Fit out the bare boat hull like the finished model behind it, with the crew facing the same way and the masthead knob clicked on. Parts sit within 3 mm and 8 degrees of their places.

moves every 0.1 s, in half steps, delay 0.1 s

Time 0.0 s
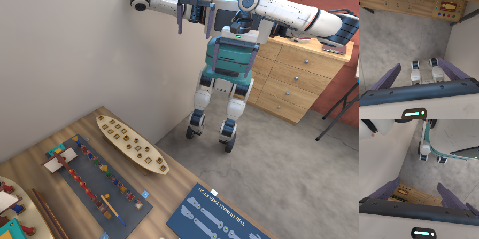C547 R523577458500600500592500460128e460545479 L561598410500600500408500540128e632546389

hold
L508500497
L521500490
L542500483
L564500473
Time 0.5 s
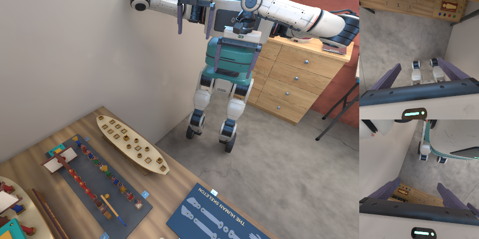C547 R523577459500600500592500460128e460545479 L566598408500600500408500540128e637546388

L580500466
L583500464e591500511
L583500466e593488521
L581500466e583500523
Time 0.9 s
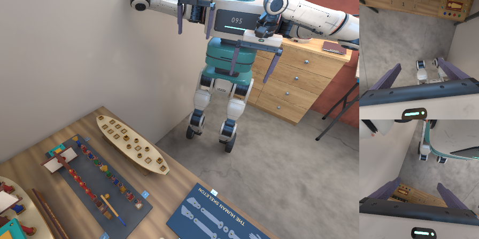C547 R523577458500600500592500460128e460545479 L584598400499600500408499540128e657547391

L566500473e566508519
L545500480e541508513
L525500490
hold
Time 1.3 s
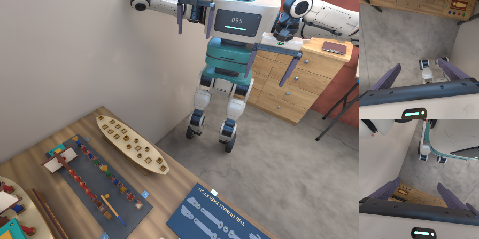C547 R523577459500600500592500460128e460545479 L594598396499600500408499540128e668549394

hold
hold
B503500503
B511500511
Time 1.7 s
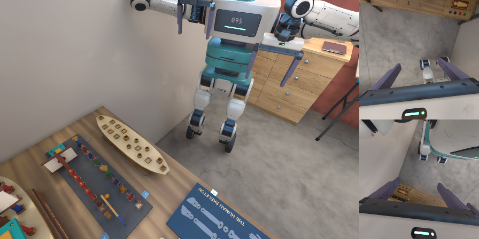C547 R523577458500600500592500460128e460545478 L595598395500600500408500539128e668549394

L500500498 B522500521
B533501531
L501502496 B543502541
B551502549
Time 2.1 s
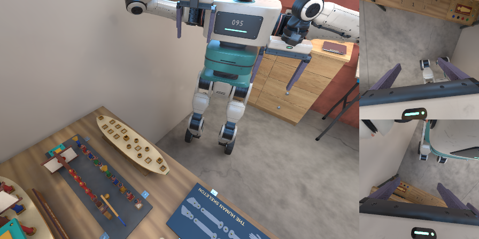C547 R523577440500600500595500469128e458545454 L599598384500600500405500531128e672549389

R501500496 B557503555
B561503559
B564504562
B565504564
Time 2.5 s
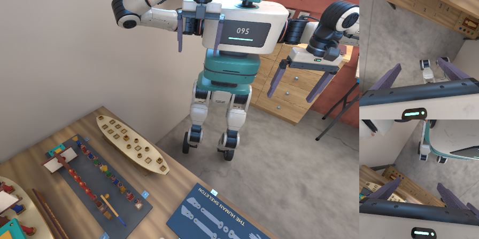C547 R526577403500600500599500486128e459545406 L612598362500600500401500513128e682549380

B565504563
B562503560
B557503555
B550503549
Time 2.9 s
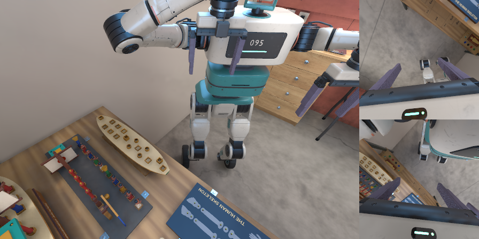C547 R536578367500600500600500505128e470545358 L628598342500600500400500495128e694549374

B543502542
B534501533
R498500502 B524500523
L498498502 B513500512
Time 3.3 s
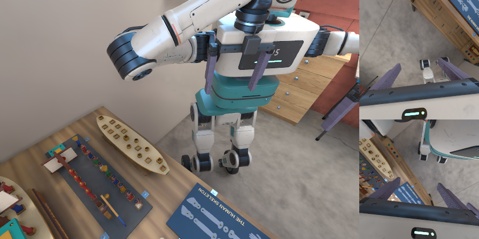C547 R545578347500600501599500516128e480545331 L639598333500600500401500484128e701549371

B504500502
L498498502 B502500491
R498500502 B506500480
B511500470
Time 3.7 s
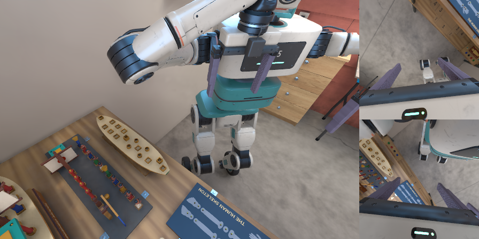C547 R544577347500600500599500513128e479545332 L637598330500600500401500486128e701549366

L497502496 B515499460
R498500500 L498500498 B519499451
B521499443
B523499436
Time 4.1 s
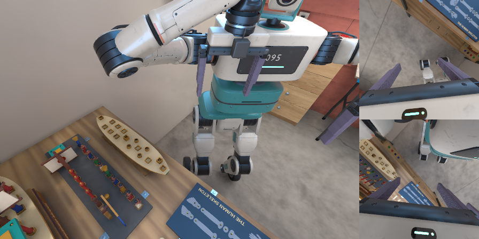C547 R534577345500600500600500499128e468545339 L624598314500600500400500501128e692549340

B525499430
L498500500 B527498426
B528498424
R498500500 B528498423
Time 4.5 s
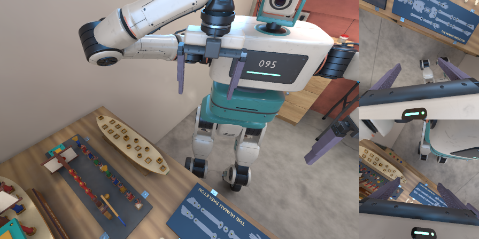C547 R520577344500600500597500477128e454545354 L601598294500600500403500523128e673549305

L500500500 B528498423
B527498425
B526498428
B524498433
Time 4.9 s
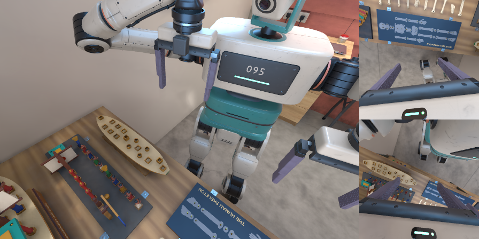C547 R506577348500600500589500455128e444545372 L573598280500600500411500545128e645549274

B522499439
B519499446
R502500500 B516499455
B512500465
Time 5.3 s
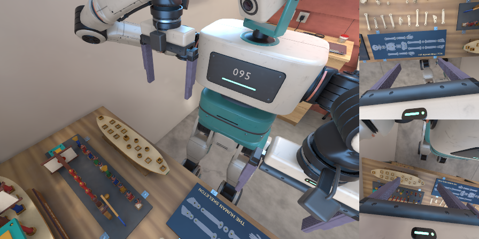C547 R496578352500600500580500440128e439545387 L550598274500600500420500560128e621549256

L502500500 B509500474
B505500485
R500500498 L502500500
hold
